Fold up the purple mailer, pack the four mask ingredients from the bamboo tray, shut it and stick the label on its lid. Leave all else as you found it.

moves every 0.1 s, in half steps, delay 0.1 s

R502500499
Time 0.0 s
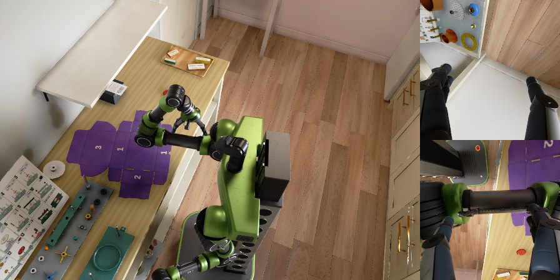C554 R505837508500600500401500511126t500425646i512574647m488574647e453859516 L477988345463588469593533483126t500575645i512426647m488426647e559942403

R502496499 L502496499
R502486499e500488500 L502486499e500488500
R503472501e500474500 L502472499e500472500
R503456501e501458502 L501456502e500456500
R503442501e500444500 L501442502e499448498
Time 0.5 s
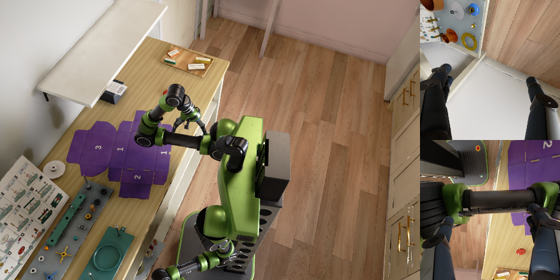C554 R505835508500600500401500511126t500425646i512574647m488574647e453858516 L477986345463588469593533483126t500575645i512426647m488426647e558940403

R502432499e500434500 L501432502e499446498
R502434499e500436500 L502434499e497446499
R502440499e500440500 L502440499e497446499
R503444501e500446500 L502444499e500446500
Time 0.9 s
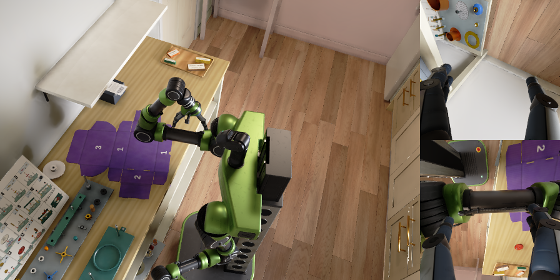C554 R505825508500600500401500511126t500425646i512574647m488574647e453848516 L477976345463588469593533483126t500575645i512426647m488426647e558932403

R503448501e500448500 L500446500e500446500
R503446501e500448500 L500446500e500446500
R502446499e500448500 L500446500e500446500
R502444499e500446500 L502446499e500446500
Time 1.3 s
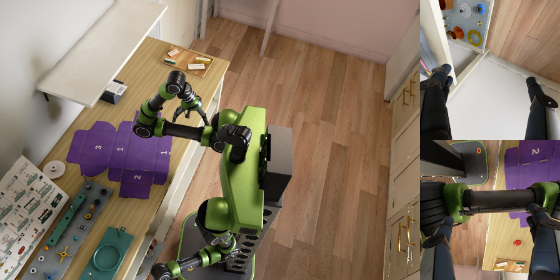C554 R505816508500600500401500511126t500425646i512574647m488574647e453839516 L477967345463588469593533483126t500575645i512426647m488426647e558923403

R502446499e500448500 L502446499e500446500
R503446501e500448500 L502446499e500446500
R503446501e500448500 L500446500e500446500
R503446501e500448500 L500446500e500446500
